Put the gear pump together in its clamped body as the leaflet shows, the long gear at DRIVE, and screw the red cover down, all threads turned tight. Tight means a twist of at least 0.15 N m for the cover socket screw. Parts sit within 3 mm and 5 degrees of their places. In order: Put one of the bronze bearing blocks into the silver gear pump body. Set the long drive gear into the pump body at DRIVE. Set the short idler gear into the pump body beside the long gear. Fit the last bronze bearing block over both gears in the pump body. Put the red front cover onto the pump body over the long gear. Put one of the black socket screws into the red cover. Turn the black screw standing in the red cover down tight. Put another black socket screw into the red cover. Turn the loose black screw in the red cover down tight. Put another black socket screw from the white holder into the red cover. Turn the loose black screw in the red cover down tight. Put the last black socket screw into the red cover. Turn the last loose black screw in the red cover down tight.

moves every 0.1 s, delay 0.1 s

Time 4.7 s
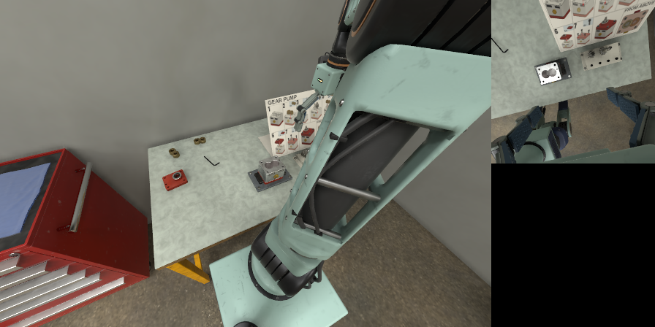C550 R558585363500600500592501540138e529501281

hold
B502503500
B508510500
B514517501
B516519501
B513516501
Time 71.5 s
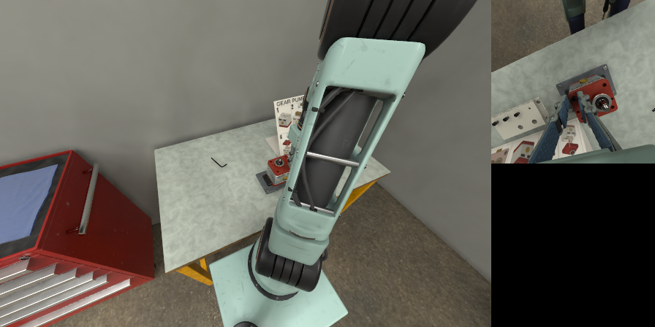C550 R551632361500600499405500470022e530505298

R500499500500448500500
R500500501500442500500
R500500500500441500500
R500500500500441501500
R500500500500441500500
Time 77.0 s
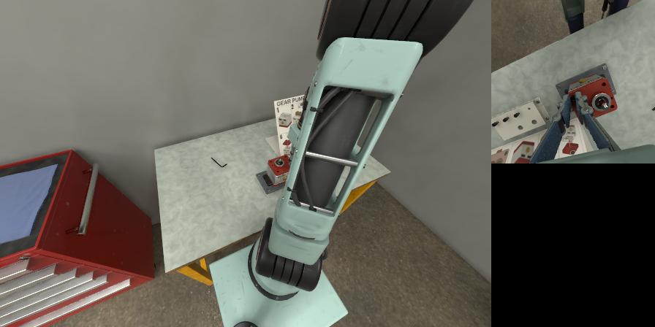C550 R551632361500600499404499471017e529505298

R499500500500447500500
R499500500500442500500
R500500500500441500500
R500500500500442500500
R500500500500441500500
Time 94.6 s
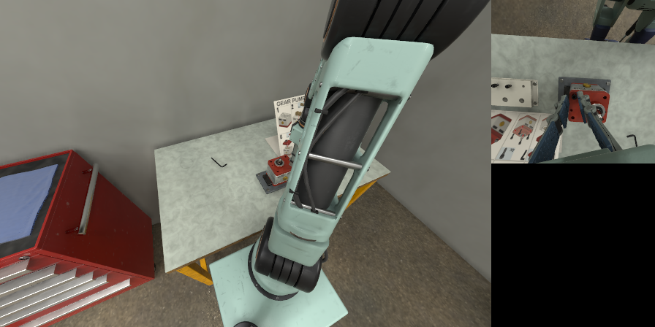C550 R552629362500600500426500432022e530504297

R531492516500478500500
R536497518500469500505
R537502518500464500500
R535505517500462500500
R532506516500460500500e526513514
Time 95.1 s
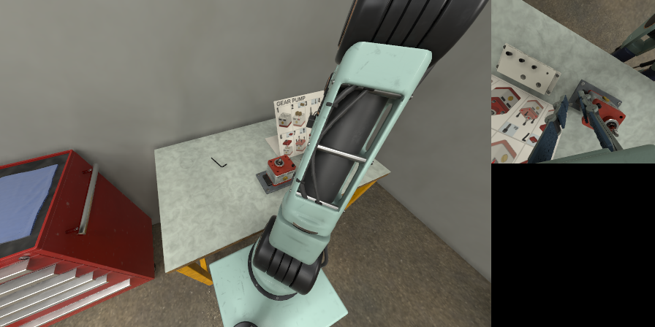C550 R569626371499600499469499405027e538508303

R531508516501460500500e527514512
R532510516501460499500e527515512
R531511516501460499500
R531513516500461500500
R531516515500463500500
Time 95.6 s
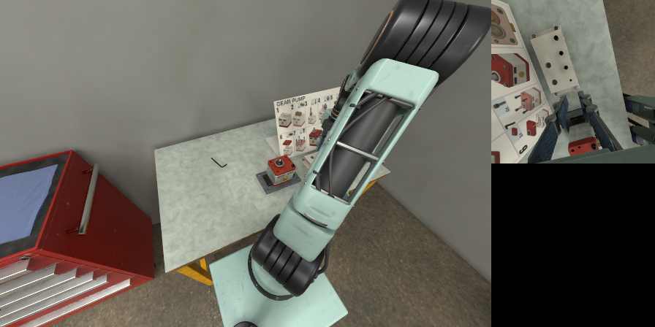C550 R586632380499600499542500409027e552517310

R531521515501466500500
R528524514501472500500
R521526511501482499500
R513526506501493499500
R506520502501498499500
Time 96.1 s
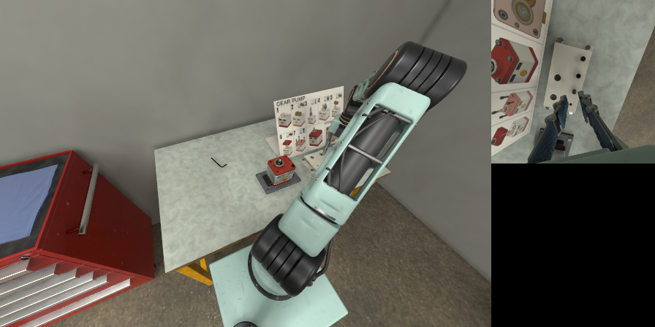C550 R600644387499600499580501440027e566530318

R502513500
R499506500
hold
hold
hold
R500505500
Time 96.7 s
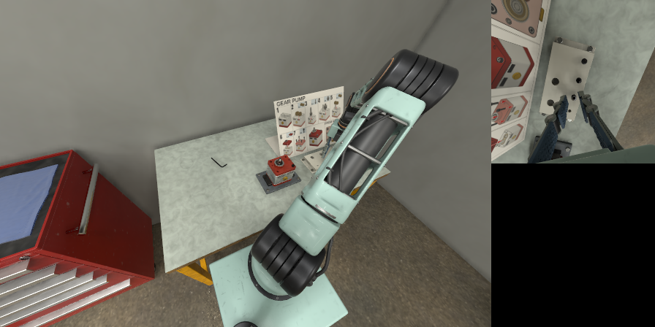C550 R601649387499600500580501440027e568533320

R500509500
R500510501
R500507501
R500504500
hold
